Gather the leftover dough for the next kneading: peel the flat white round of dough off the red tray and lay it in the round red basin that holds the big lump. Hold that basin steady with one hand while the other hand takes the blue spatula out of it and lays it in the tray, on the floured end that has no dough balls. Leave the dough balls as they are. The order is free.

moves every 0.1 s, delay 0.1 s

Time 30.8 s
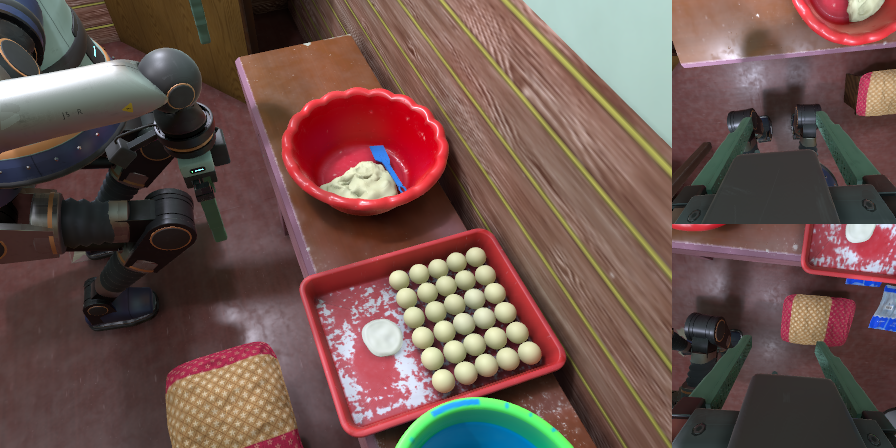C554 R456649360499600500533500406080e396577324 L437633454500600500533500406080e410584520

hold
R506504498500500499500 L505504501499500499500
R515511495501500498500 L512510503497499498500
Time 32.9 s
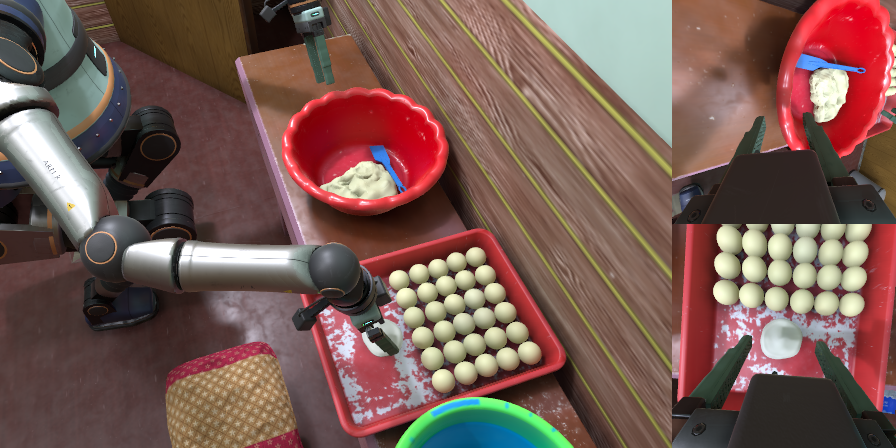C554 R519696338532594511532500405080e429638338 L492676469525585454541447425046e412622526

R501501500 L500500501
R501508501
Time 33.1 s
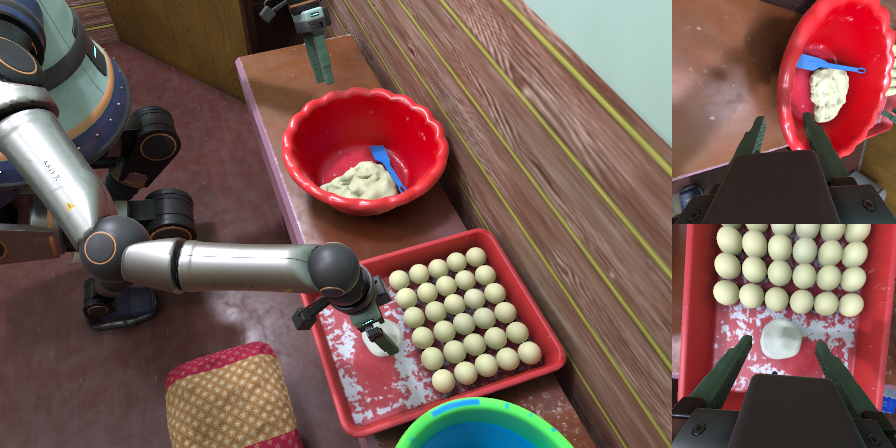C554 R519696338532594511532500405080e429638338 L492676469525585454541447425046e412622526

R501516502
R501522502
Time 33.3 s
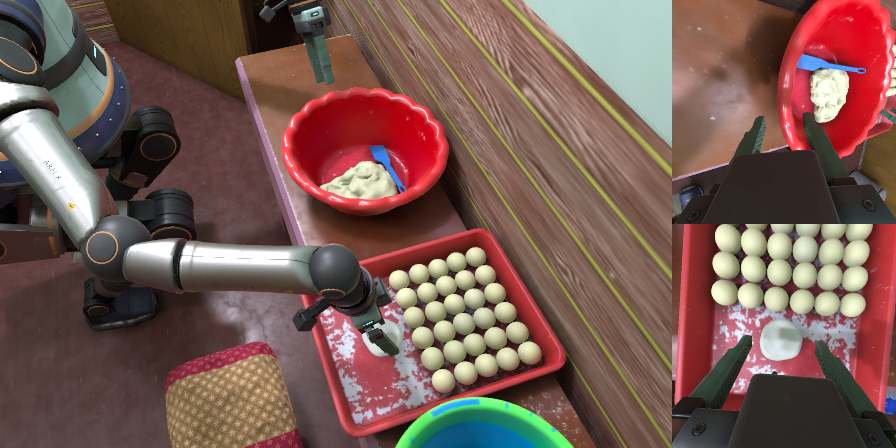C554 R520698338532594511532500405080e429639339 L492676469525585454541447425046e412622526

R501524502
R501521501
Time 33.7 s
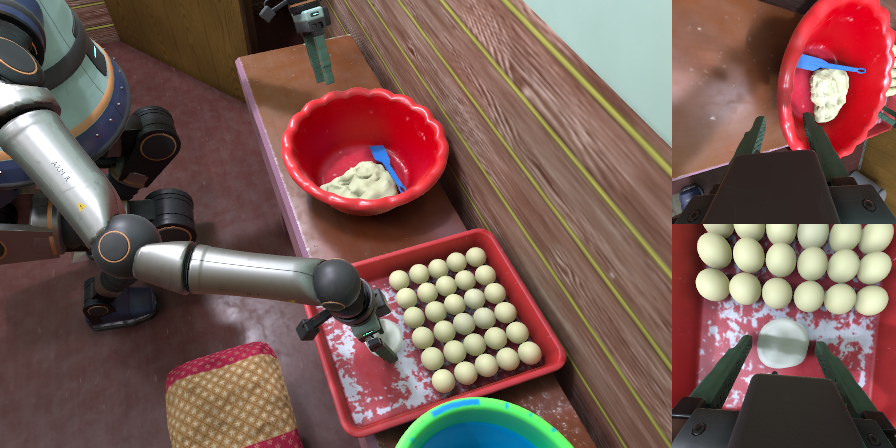C554 R520708339532594511531500405080e430642342 L492676469525585454541447425046e412622526

R500505500500500500460
R499502500500500500460
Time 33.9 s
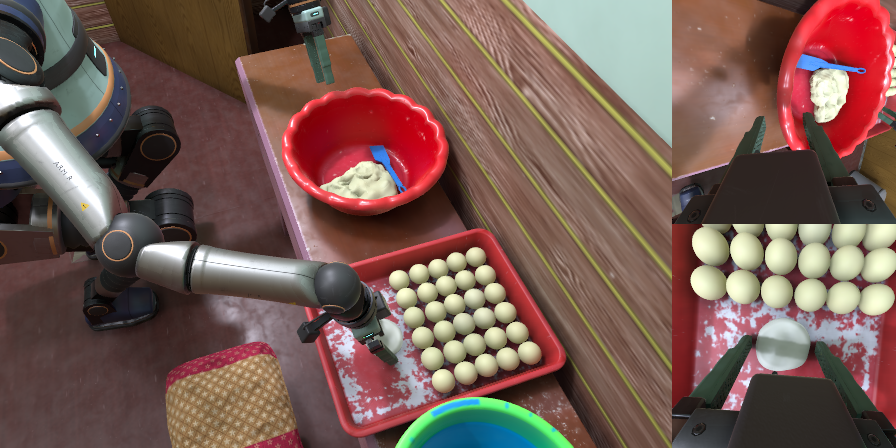C554 R520709339532594511532500405080e431643343 L492676469525585454541447425046e412622526

R499500500500500500460
R499500499500500500460
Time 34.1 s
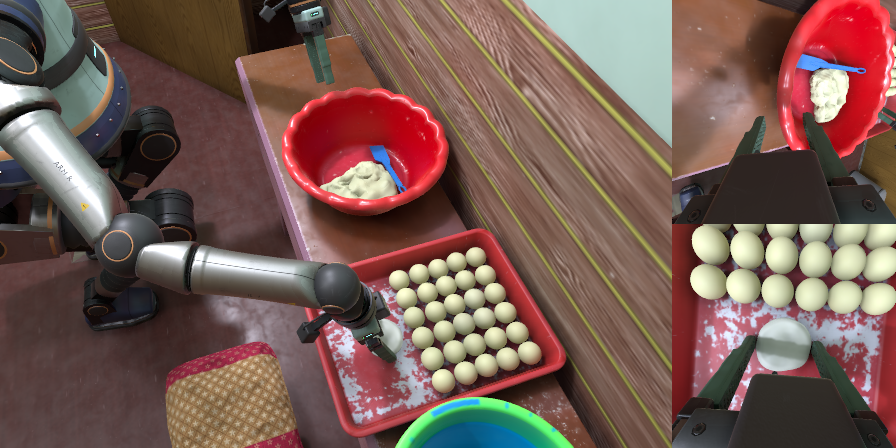C554 R520710339532594511532500405062e431643343 L492676469525585454541447425046e412622526

R500500499500500500490
R500500500500500500490
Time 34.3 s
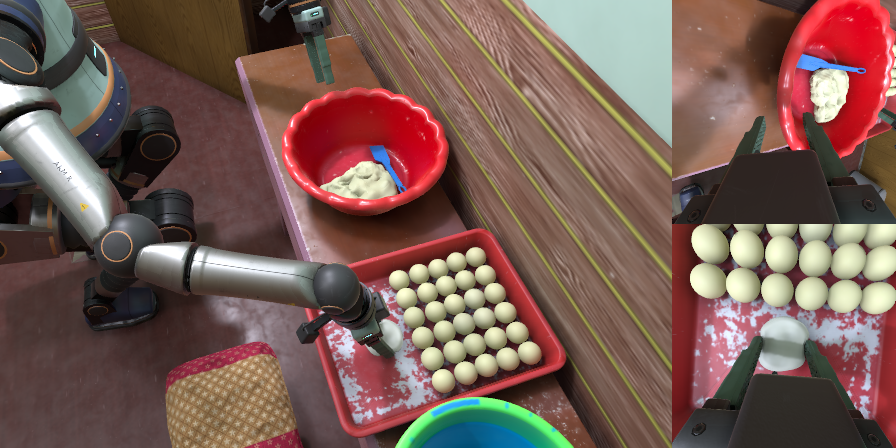C554 R520710339532594511532500405046e431643343 L492676469525585454541447425046e412622526

R500500501500500500490
R500500500500500500490
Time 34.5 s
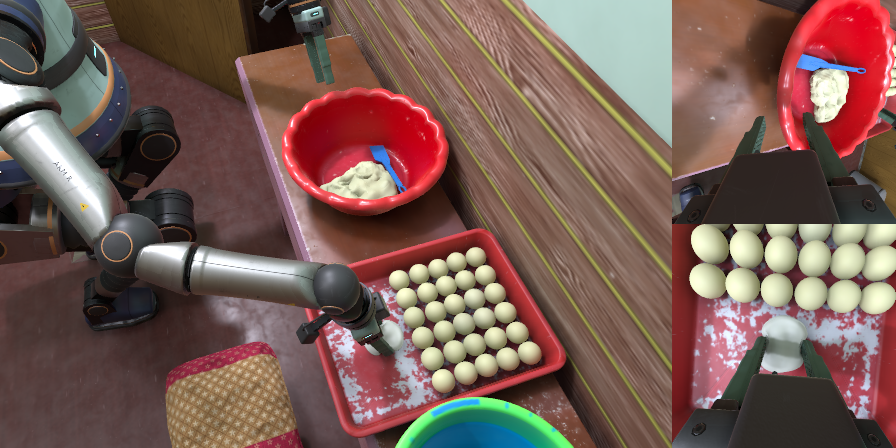C554 R520710339532594511532500405036e430643343 L492676469525585454541447425046e412622526

R500499499500500500490
R500499500500500500490
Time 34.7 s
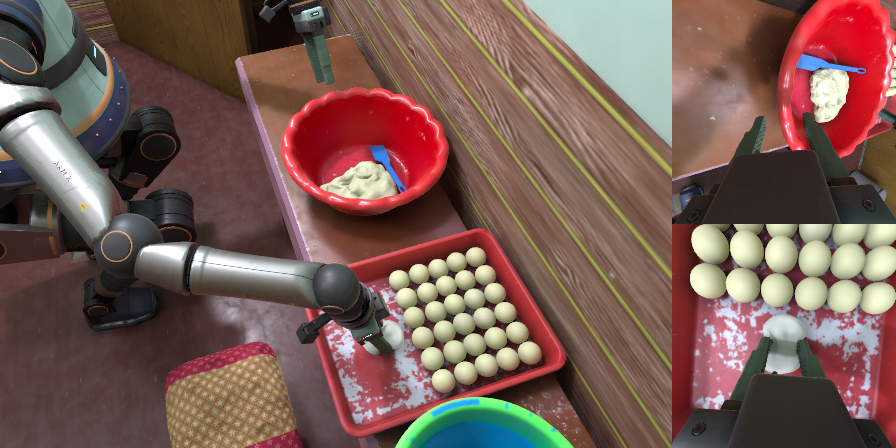C554 R520710339532594511532500405031e430643343 L492676469525585454541447425046e412622526

R500499500500500500490
R500500500500500500490
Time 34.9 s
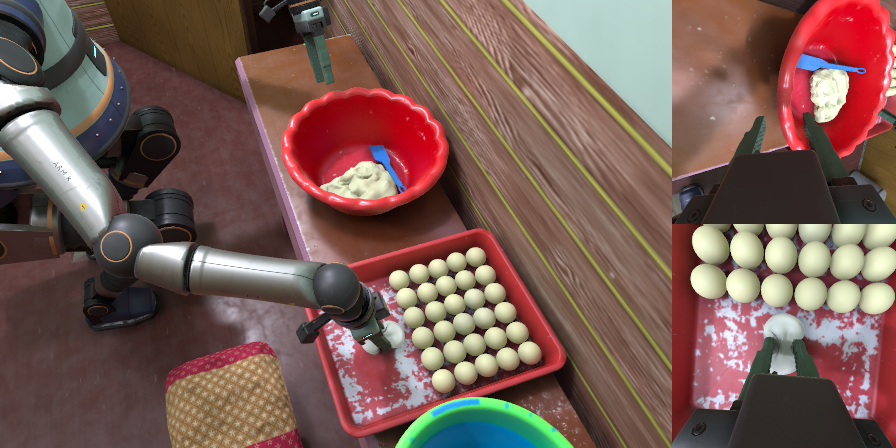C554 R520709339532594511532500405021e430643343 L492676469525585454541447425046e412622526

R500500500500500500491
hold
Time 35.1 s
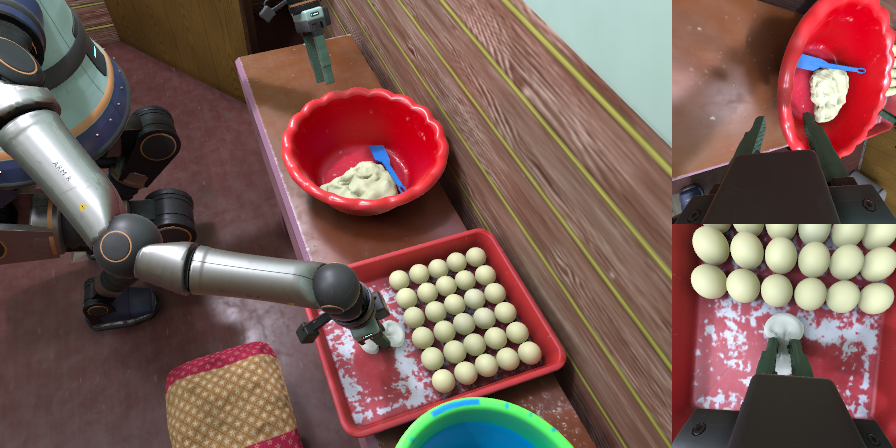C554 R520709339532594511532500405007e430643342 L492676469525585454541447425046e412622526

R500501500500500500497
R500500500
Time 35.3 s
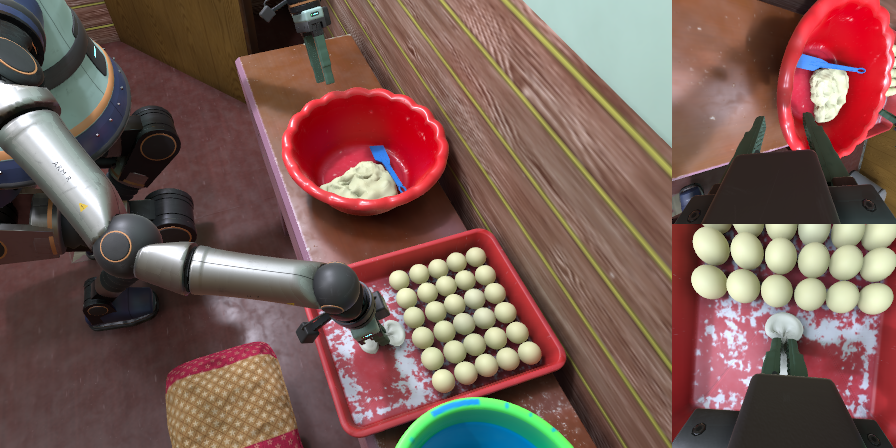C554 R520709339532594511532500405002e430643342 L492676469525585454541447425046e412622526

R499496500500500500505
R499493501
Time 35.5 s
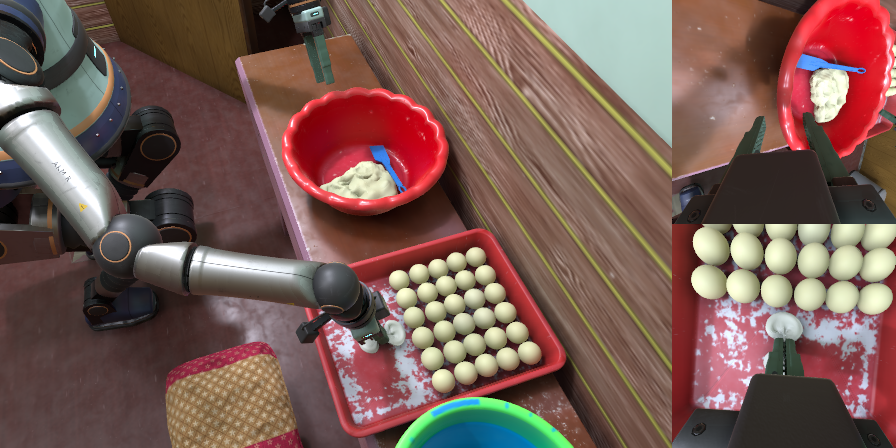C554 R520709339532594511532500405001e430643342 L492676469525585454541447425046e412622526

hold
hold
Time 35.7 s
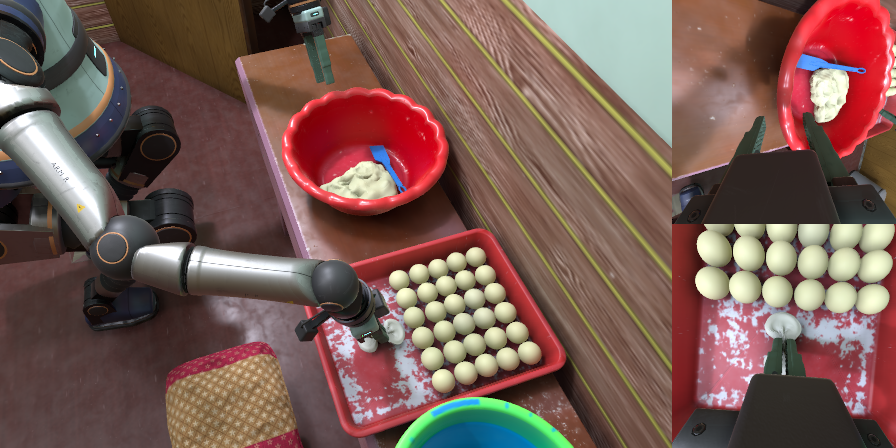C554 R519707339532594511532500405004e430642341 L492676469525585454541447425046e412622526

hold
R500491504
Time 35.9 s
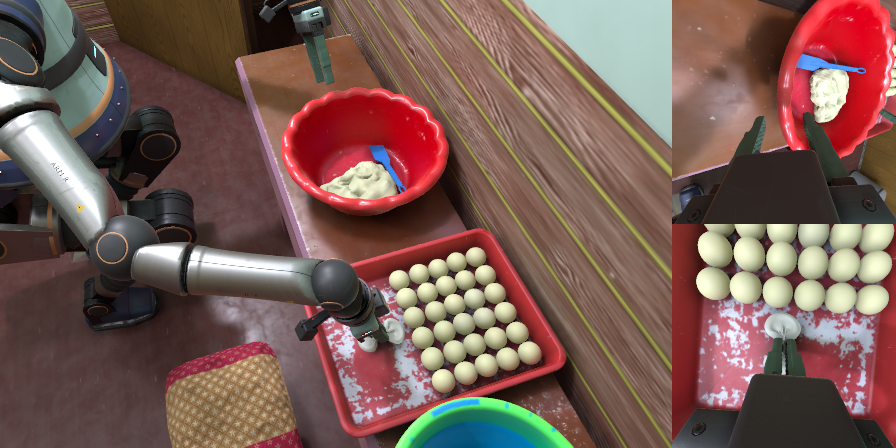C554 R519707339532594511532500405004e430642341 L492676469525585454541447425046e412622526

R500482509
R499476511499499500500
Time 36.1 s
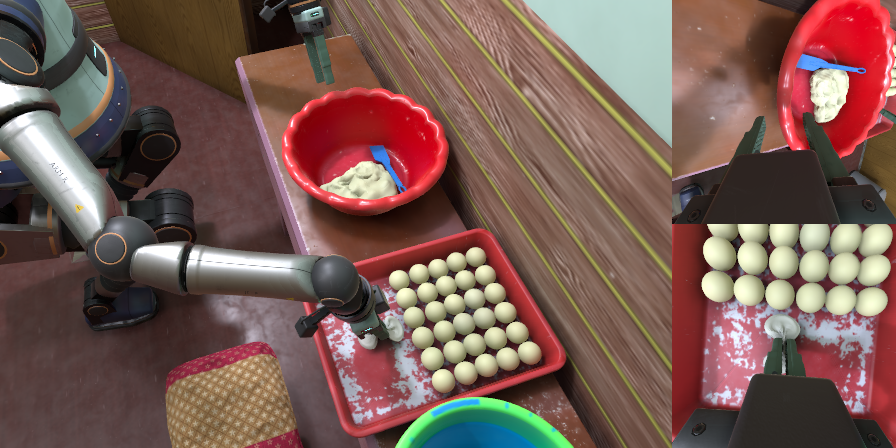C554 R519705340533594511532500405004e429642341 L492676469525585454541447425046e412622526

R499474513498497500500
R499471515496495499500
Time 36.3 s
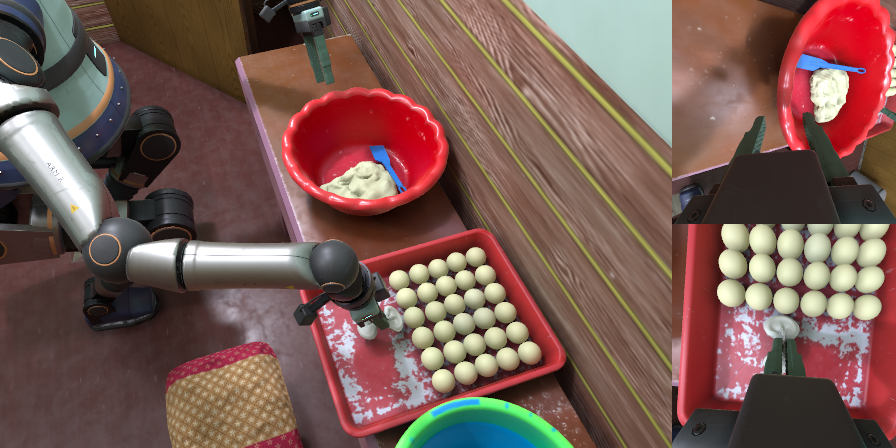C554 R519699343532594510533499406004e429641339 L492676469525585454541447425046e412622526

R500471515495493499500
R500473515493491499500
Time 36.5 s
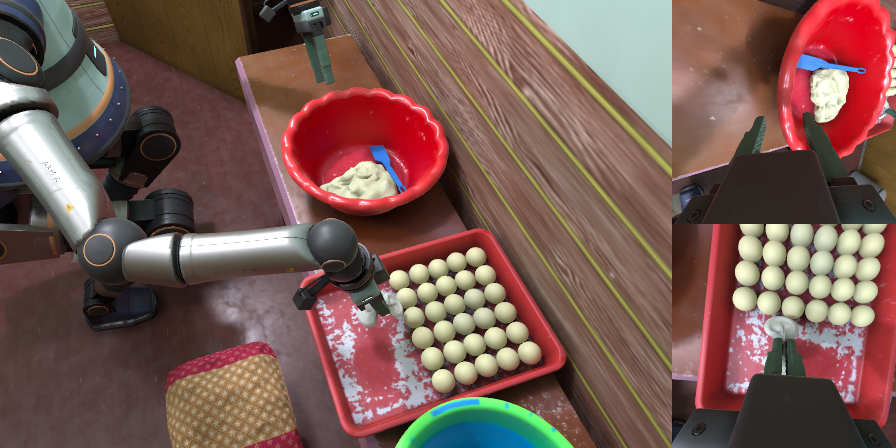C554 R519693346533594508537495407004e428639338 L492676469525585454541447425046e412622526

R500477514493490498500
R500482511494491498500
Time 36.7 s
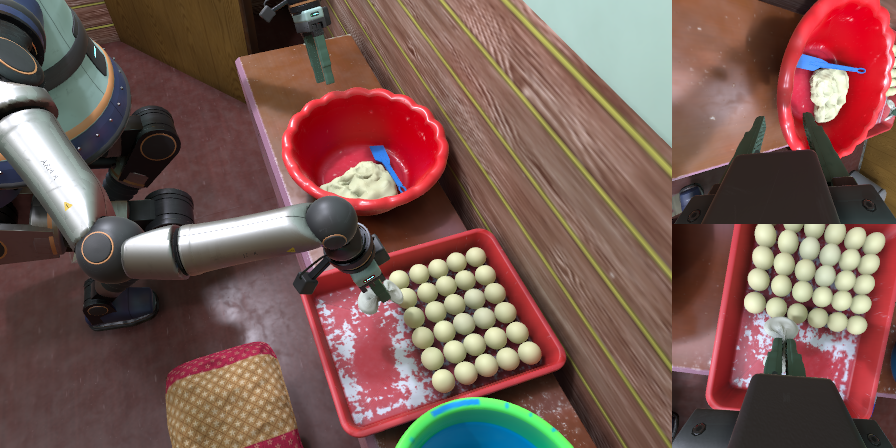C554 R519687349534594506543490410004e429637337 L492676469525585454541447425046e412622526

R500489507496494499500
R500495503498497500500
